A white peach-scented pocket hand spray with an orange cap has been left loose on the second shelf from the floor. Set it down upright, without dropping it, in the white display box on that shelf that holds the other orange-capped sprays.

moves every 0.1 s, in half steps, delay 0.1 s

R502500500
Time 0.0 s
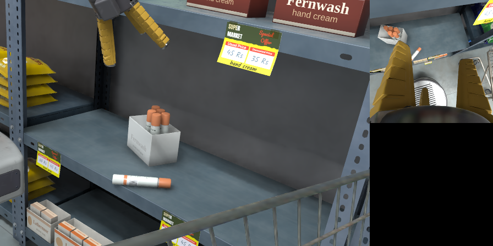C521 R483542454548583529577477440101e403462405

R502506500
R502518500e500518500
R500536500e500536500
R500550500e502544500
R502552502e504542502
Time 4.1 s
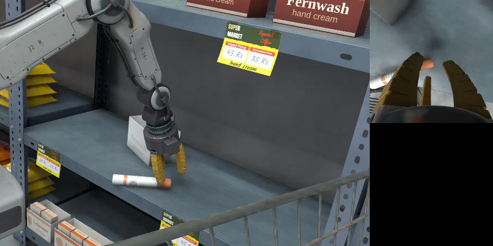C521 R505632494524595521597475499050e461521455

R502510500
R502510500
R502512500
R500512500
R502510500
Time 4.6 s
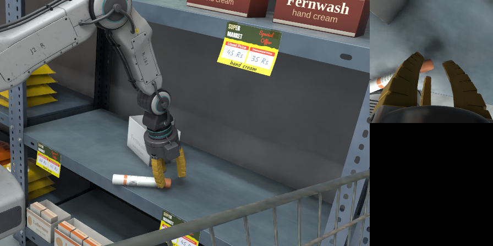C521 R506636494524595521597475499050e462523456

R502510500
R502510502
R500510502
R500510500
R502510500
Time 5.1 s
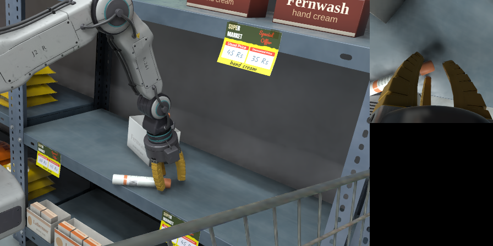C521 R506638494524595521597475499050e463525457

R502510500
R500512500
R500512500
R500512500
R500500500
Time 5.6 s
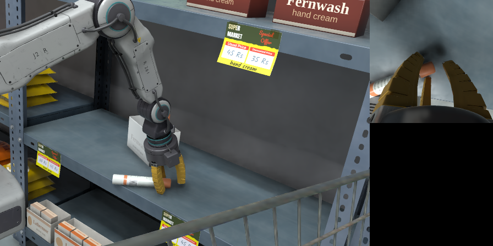C521 R506640494524595521597476499049e464527457

hold
hold
R500500500
hold
hold
R500502500500500498481
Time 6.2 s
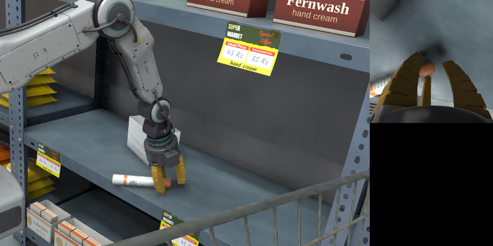C521 R506640494524595521597476499050e464527457

R500504500
R500506500
R500508500500500500500
R502508502500500498478
R504506504502500498500
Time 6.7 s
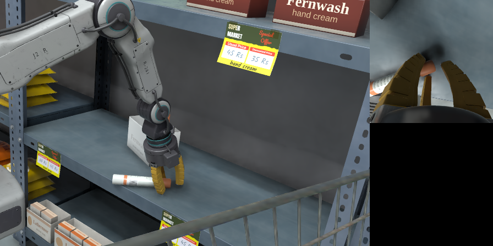C521 R506641494524595521597476499038e464527457

R502504504
hold
hold
hold
R500504504500500500506
hold
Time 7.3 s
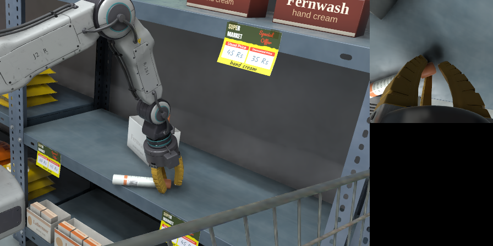C521 R506641494524595521597475499031e464527457

hold
R500504504502500498500
hold
hold
hold
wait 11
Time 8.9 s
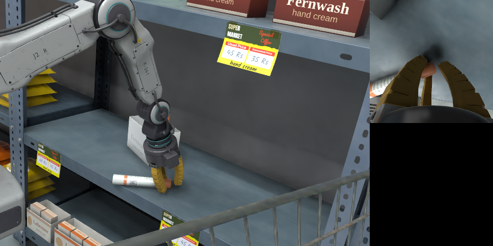C521 R506641494525595521597475499031e464527457

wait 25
R500502502500500500500
R498488502500498500500
R494470502500496498500
R490448501500494498500
R486436501498492500490
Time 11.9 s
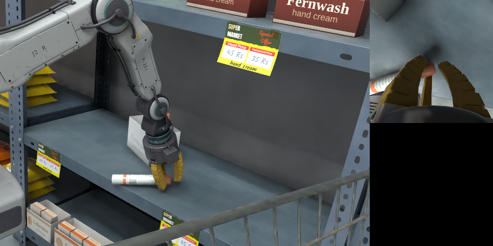C521 R505637494525594522597474501031e463525457

R480434501498490498500
R476434506502488494500
R475428516507486488500
R474420528509480483500
R476416536513478479500
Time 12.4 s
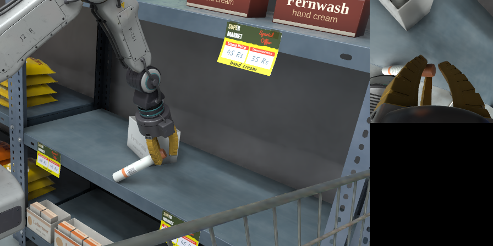C521 R499616497530591529593466513031e452508451

R475416540516478477500
R473424542516476475500
R469432542514474475488
R467440540514474475500
R463446540514476475500
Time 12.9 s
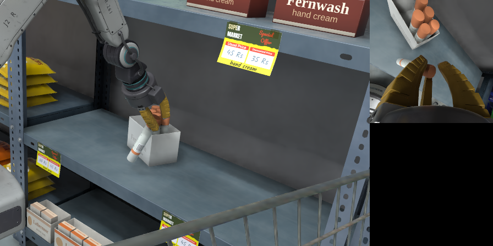C521 R492596508541578548578443526029e440497447

R461452540514476475500
R459456539512474475500
R457460539512474475500
R457464539512476475500
R457466541512476473500
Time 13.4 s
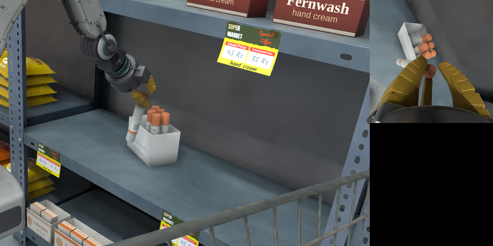C521 R482586517544563564557425534028e434494445

R459466547512476473500
R466468558514478473500
R473474570514478473500
R486478587514480473500
R500482600514484475500
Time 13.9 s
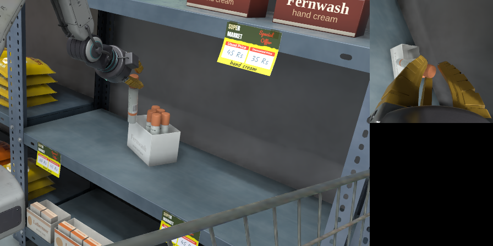C521 R474578532543543579529410533028e430496450

R512490599511488481500
R518496587509492487500
R518498563507496492500
R514500539504498496500
R507500516
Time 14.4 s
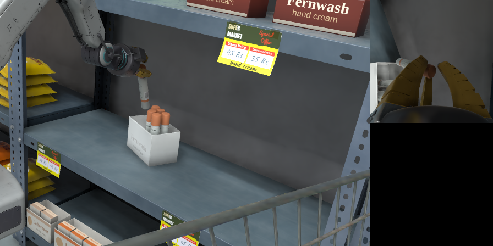C521 R477576554541531586514405528028e433506462

R504500504
R502498498500500500500
hold
hold
hold
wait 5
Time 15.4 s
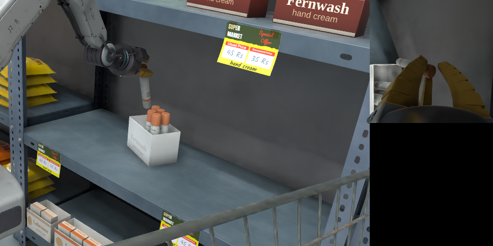C521 R478576556541530586513405528028e434507464

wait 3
R502498500
Re497506492
Re493512488
Re493516484
Re493514486
R500500498
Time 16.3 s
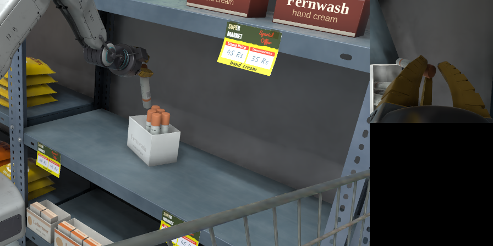C521 R478576556541531586513405528028e433511461

Re498506496
hold
hold
hold
hold
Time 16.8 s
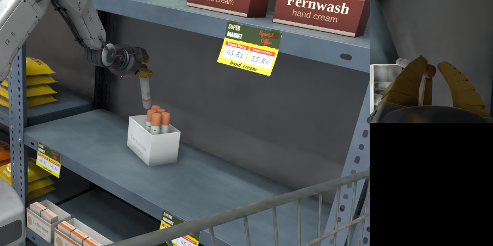C521 R478576556541530586513405528028e432511460

hold
R495500490494500502500
R489504477486498503500
R488514471478498505500
R490530473474498506500
R499550490475498508500
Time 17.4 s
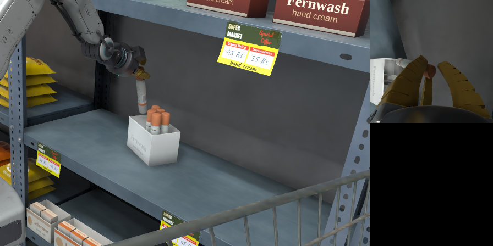C521 R476578551539542582515409539028e431508458

R507566510479500509500
R513576521483500509500
R511574521483500509500
R509566519486500507500
R509556515488500505500
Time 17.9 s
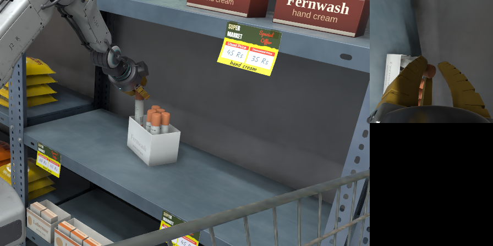C521 R477596555535559573522419555028e434516464

R505540508492500503500
R504526502
R500512500
hold
hold
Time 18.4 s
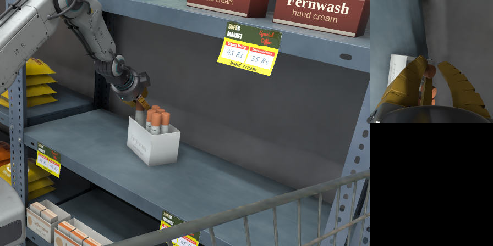C521 R478605557534563570523422558028e436522469

hold
hold
hold
R502496498
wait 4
R500502498
R500504498
R500506498
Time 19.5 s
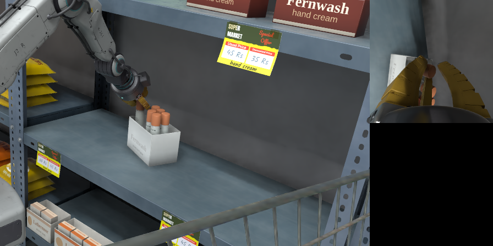C521 R478605556534563570523422558028e437522469

R500506500
R500508500
R500508500
R500506498
R500508498
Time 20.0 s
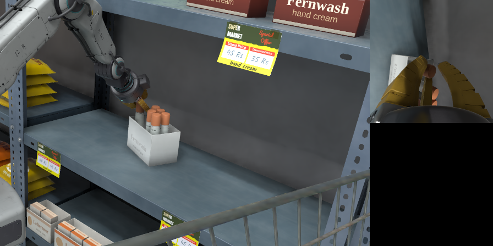C521 R478606557534563570523422558028e437523470

R500500498
hold
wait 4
R502500500500500500514
hold
hold
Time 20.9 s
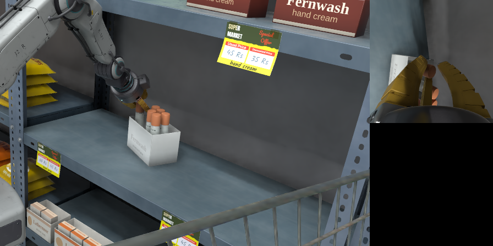C521 R478606557534563570523422558029e437523470

R500498498
hold
R497490492
R493482482
R486466467
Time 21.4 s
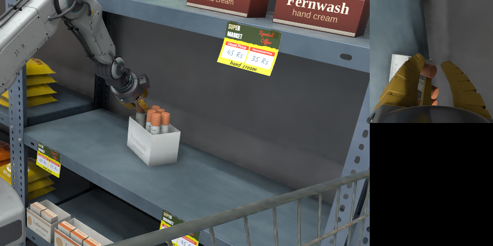C521 R478605555534563570523422559041e436521468

R481452455500500502519
R475444446
R472444440
R474446442500500500500
R475450446
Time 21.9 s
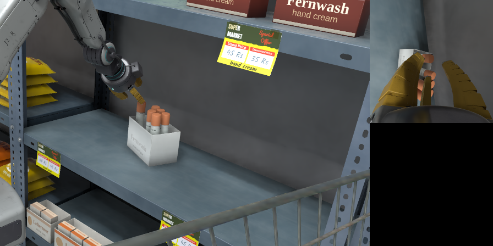C521 R472594544534563570523422558051e431509458

R483462459
R490476473
R495490488
R498496496
hold
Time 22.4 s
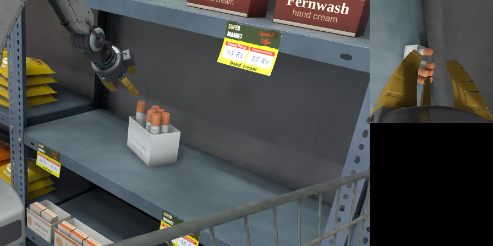C521 R468585534534563570523422558061e427501448

hold
hold
hold
R502500500
hold
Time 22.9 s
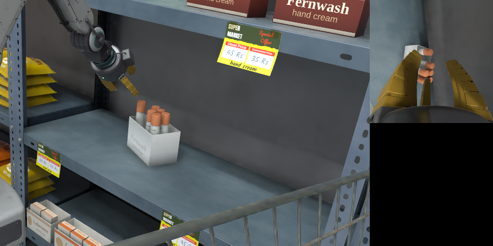C521 R468585535534563570523422558061e427501448

hold
R502500498
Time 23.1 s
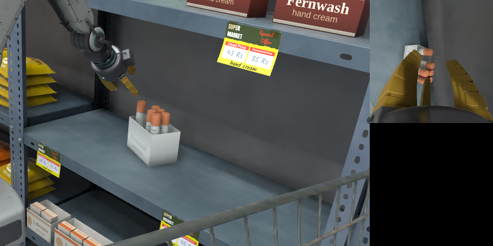C521 R468585535534563570523422558061e427501448

done
